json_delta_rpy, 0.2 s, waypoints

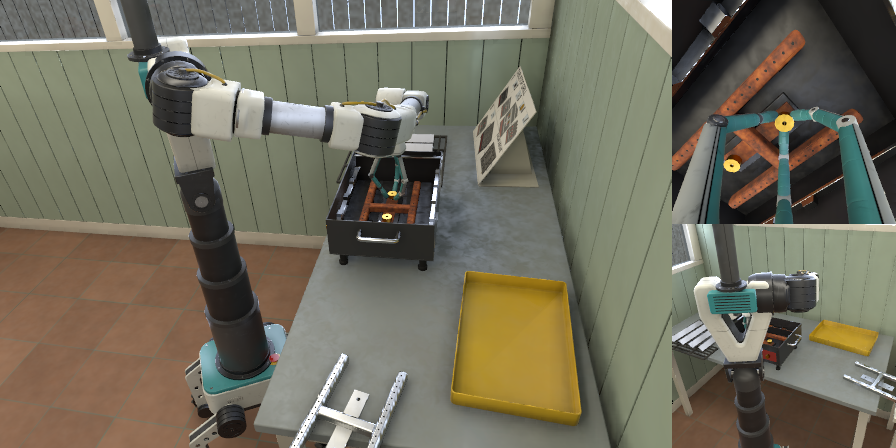R 545 31 89, 0 0 -100, 98 -20 0, 21, tips 0 -16 199, 15 8 199, -15 8 199. Base. Camera 73 -1204 908, 19 80 -57, 95 -28 -9

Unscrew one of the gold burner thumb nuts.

{"arm": {"position": {"x": 0.5, "y": 2.2, "z": 0.1}, "rotation": {"roll": 0.3, "pitch": -0.1, "yaw": 30.7}, "grip": 0.04, "thumb": {"thumb_x": 0.0, "thumb_y": 1.8, "thumb_z": -0.4}, "index": {"index_x": -2.9, "index_y": -1.6, "index_z": -1.0}, "middle": {"middle_x": 3.0, "middle_y": -1.2, "middle_z": -1.0}}, "base": {"forward": 0.0, "left": 0.3, "turn_left": 0.0}}
